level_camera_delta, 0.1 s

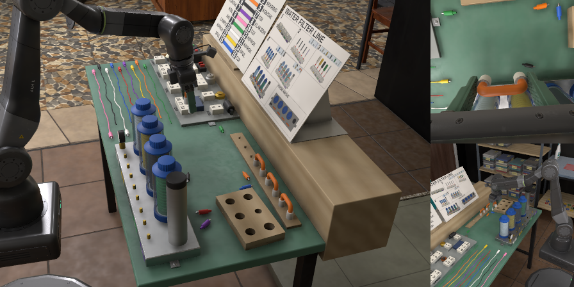R -60 736 1310, 14 99 5, 29 0 -96, 72. Base. Camera 957, 1 56 83, 100 -2 0

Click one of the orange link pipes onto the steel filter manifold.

R452483488500500501490 B500500500
